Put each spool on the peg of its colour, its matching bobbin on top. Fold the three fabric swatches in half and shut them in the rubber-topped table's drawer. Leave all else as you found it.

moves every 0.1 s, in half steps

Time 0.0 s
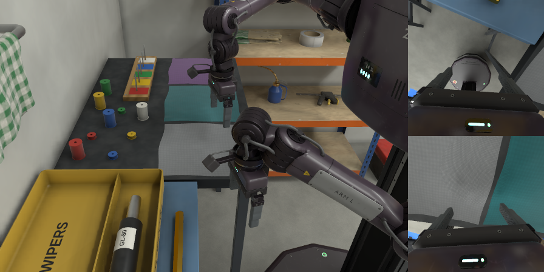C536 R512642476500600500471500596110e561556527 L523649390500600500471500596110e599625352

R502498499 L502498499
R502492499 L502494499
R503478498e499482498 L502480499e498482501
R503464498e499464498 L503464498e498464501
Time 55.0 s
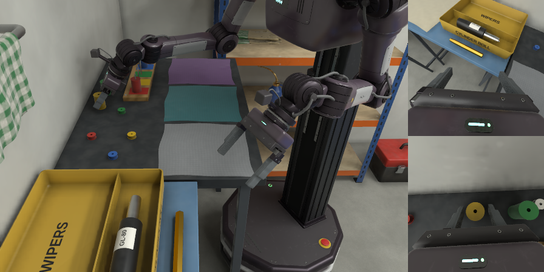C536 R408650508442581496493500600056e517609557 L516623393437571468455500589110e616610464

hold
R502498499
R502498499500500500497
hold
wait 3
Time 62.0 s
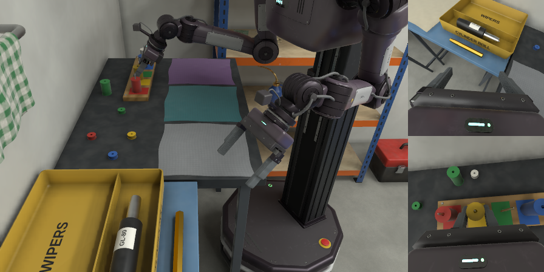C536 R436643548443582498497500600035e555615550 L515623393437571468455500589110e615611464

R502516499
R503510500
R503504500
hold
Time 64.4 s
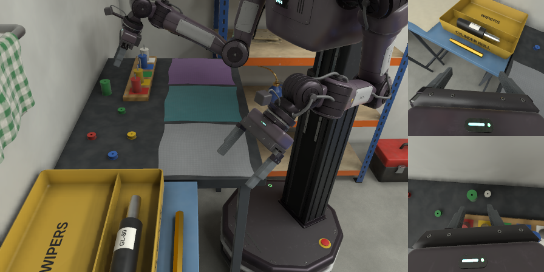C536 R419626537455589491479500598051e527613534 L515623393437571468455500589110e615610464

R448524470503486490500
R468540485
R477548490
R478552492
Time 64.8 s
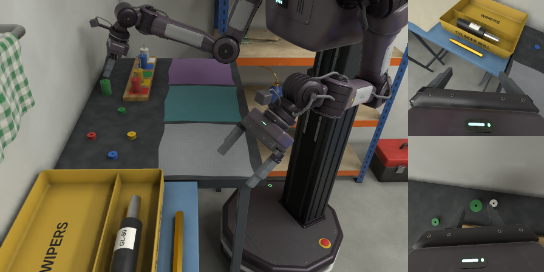C536 R411635533458590489475500597051e519611538 L516623393437571468455500589110e615610464

R482568494
R486578496
R494558499
R500528500
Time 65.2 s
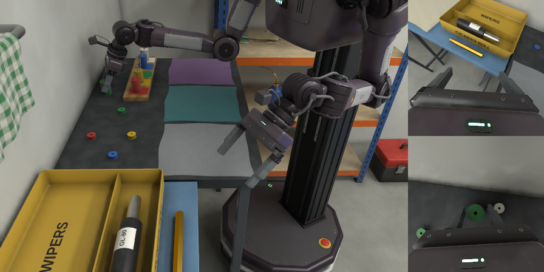C536 R408649533458590489475500597051e519611545 L515623393437571468455500589110e615610464

R504510499
hold
hold
hold
R502496499500500500497
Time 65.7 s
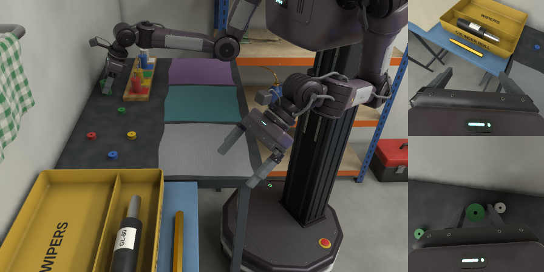C536 R408650533458590489475500597051e520611545 L515623393437571468455500589110e615610464

hold
hold
hold
hold
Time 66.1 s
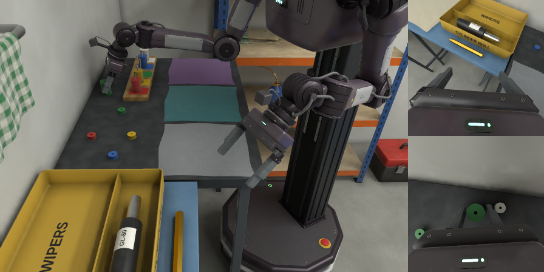C536 R408650533458590489475500597048e520611545 L515623393437571468455500589110e615610464

R501498502498500501497
hold
R502498499500500500497
hold
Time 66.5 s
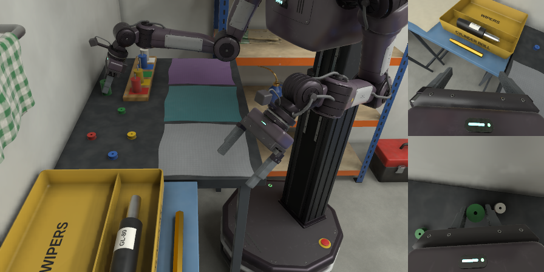C536 R408650532458590489475500597042e520611545 L515623393437571468455500589110e615610464

R503498500500500500497
hold
R503498500500500500497
hold
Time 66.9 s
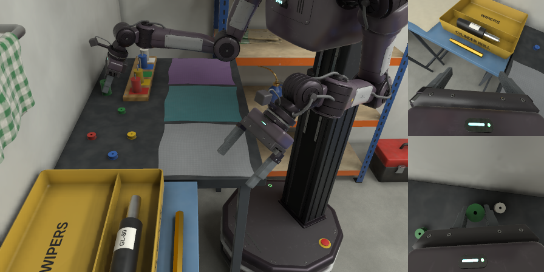C536 R408650533458590489475500597036e520611545 L515623393437571468455500589110e615610464

R502498499500500500497
hold
R503498500500500500497
hold
hold
hold
R502498499500500500497
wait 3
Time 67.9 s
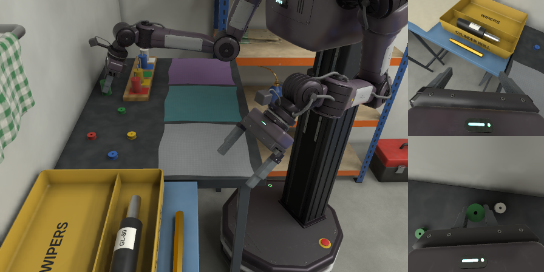C536 R408650533458590489475500597034e520611545 L515623393437571468455500589110e615610464

Re503502488
Re506502475
Re506500472
Re505500473
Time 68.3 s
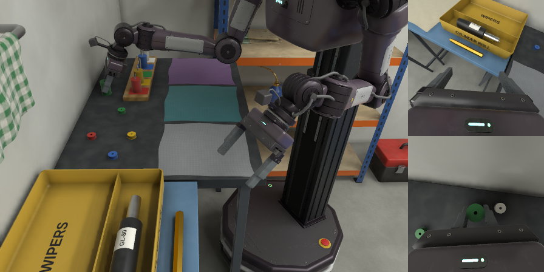C536 R408650532458590489475500597034e521611540 L515623393437571468455500589110e615610464

R503490500
R504468502
R504448502501502502500
R504442499
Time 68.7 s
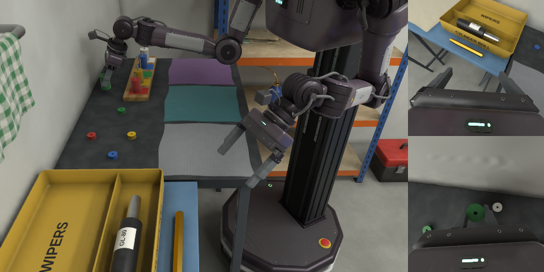C536 R408643533458590490476500597034e521611538 L515623393437571468455500589110e615611464

R507442502
R513438513
R519436521
R521434524
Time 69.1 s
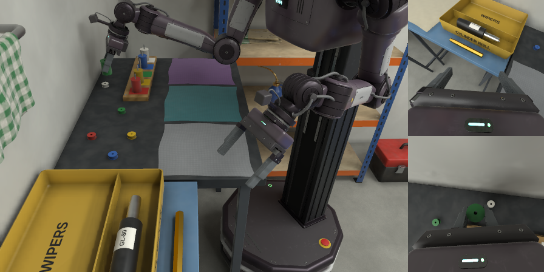C536 R411629536457590490476500597034e519611537 L515623393437571468455500589110e615611464

R528442529500502500500
R539466540500506500500
R548488551500508500500
R553496555500510500500
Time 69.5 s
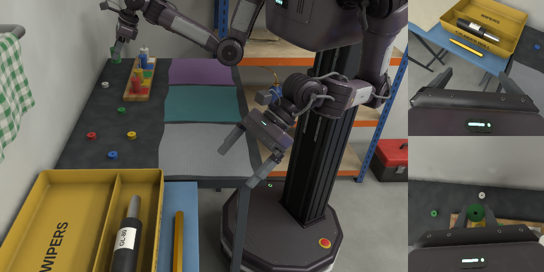C536 R420623545457590491480500598034e523612535 L515623393437571468455500589110e615611464

R555494556500512500500e539510508
R553494558500510500500e537510514
R553496555500508500500
R558502551
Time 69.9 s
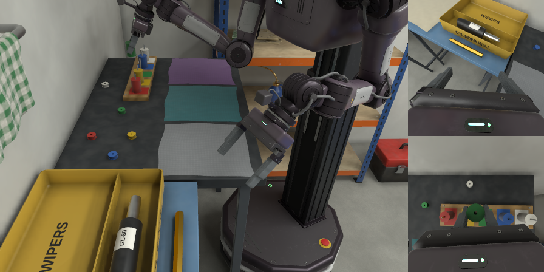C536 R431622558456590494487500599034e531614535 L516623393437571468455500589110e615610464

R550504544502502499500
R526506536
R504504525
hold
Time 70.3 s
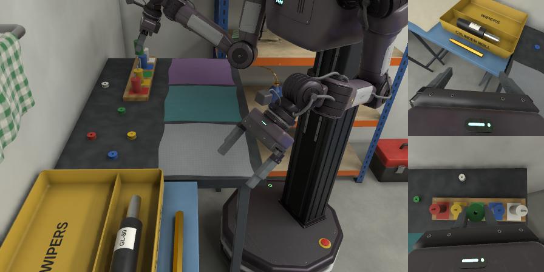C536 R436624565457590495488500599034e533614532 L516623393437571468455500589110e615610464

hold
hold
hold
hold
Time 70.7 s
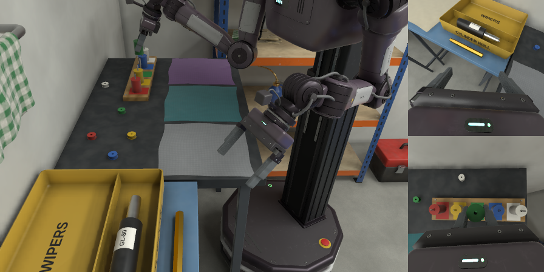C536 R436624564457590495488500599034e533614532 L516623393437571468455500589110e615610464

R501498502e504502515
Re505504526
Re503506530
Re502504532
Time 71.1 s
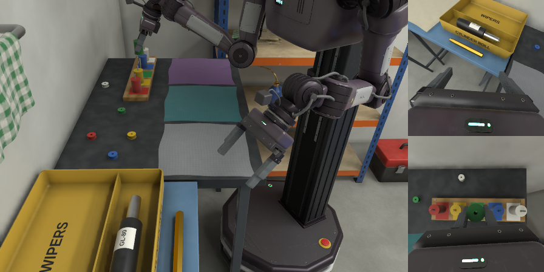C536 R436624565457590495488500599034e534614536 L516623393437571468455500589110e615610464

Re500502533
Re498502532
Re494502535
Re493500536
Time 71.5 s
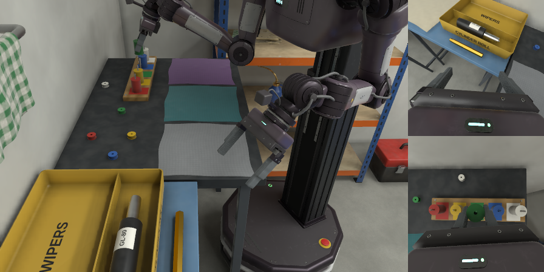C536 R436624565457590495488500599034e533615544 L515623393437571468455500589110e615611464

Re490496536
R503502500e493498523
R504510502e499500496
R504514502e502502480
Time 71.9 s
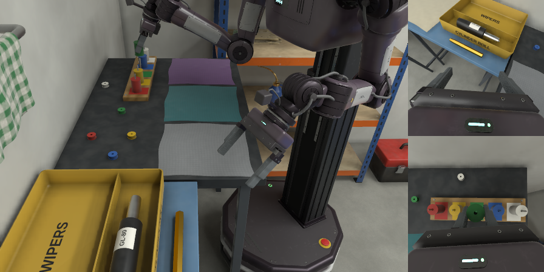C536 R436625565457590495488500599034e533615547 L515623393437571468455500589110e615610464

R503512500e502500480
R503510500e500500487
R501506502e498500491
R503506500e499500493
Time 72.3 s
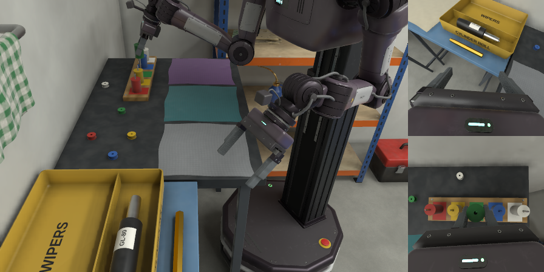C536 R436628565457590495488500599034e533615544 L515623393437571468455500589110e615610464

R502506499e499500493
R502508499e500500490
R503510500e500500487
R503512500e499500483
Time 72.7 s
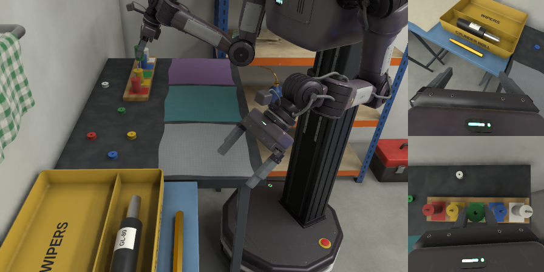C536 R436630565457590495488500599034e533615542 L516623393437571468455500589110e615610464

R503518500e500500477
R503524500e501500472
R503530500e498498466
R503532500e496496462
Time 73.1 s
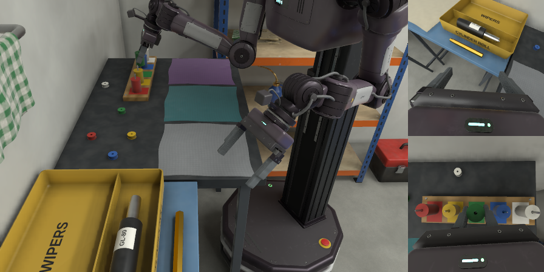C536 R436636565457590495487500599034e534614536 L516623393437571468455500589110e615610464

R503532500e495494458
R503530500e495494461
R504528502e493494465
R501520502e493496475
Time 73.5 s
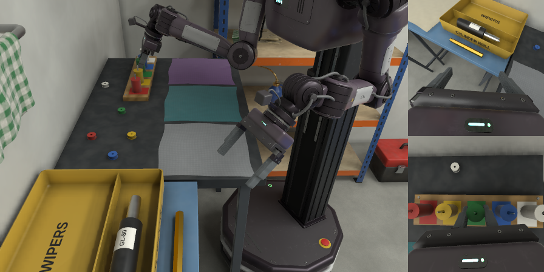C536 R436643565457590495488500599034e533612527 L515623393437571468455500589110e616610464

Re497498487
R503500500
hold
hold
hold
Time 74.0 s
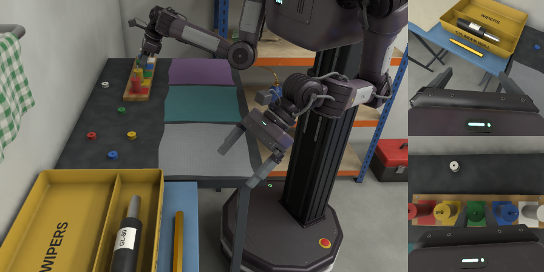C536 R436644565457590495488500599034e533612526 L516623393437571468455500589110e616610464

Re490500497
Re479496493
Re474494493
Re463490488
Re450484481
Re435476472
Re419468462
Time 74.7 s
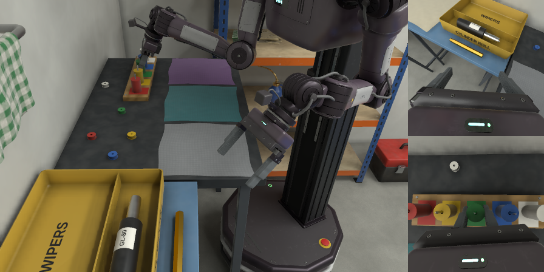C536 R436644565456590495488500599034e531612526 L515623393437571468455500589110e616610464

Re402456447
Re404460453
Re364424411
Re378418413
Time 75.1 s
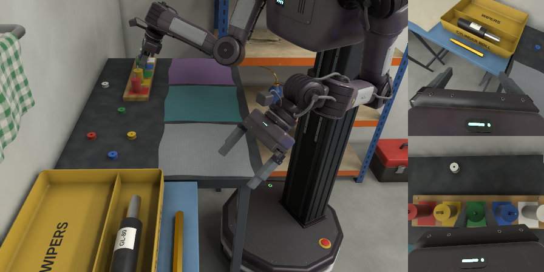C536 R435643565455589495488500599035e520606518 L516623392437571468454500589110e616610464

Re418428432
Re449442451
R504498502500500500500e455442459
R504496502e456438463
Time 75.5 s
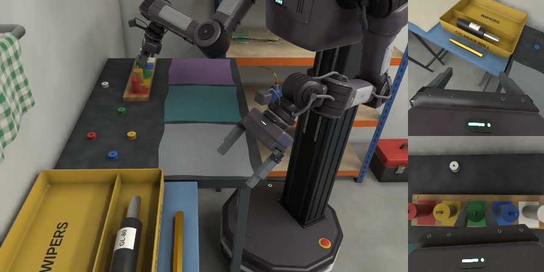C536 R436644565456590495488500599034e506592506 L515623393437571468455500589110e616610464

Re457436471
Re457434475
Re458432482
Re459430487
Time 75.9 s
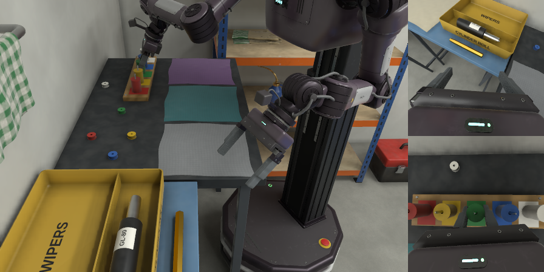C536 R436644565456590495488500599034e497578500 L515623393437571468455500589110e616610464

R503500500e467438490
R503504500e482464496
R503506500
R503504500
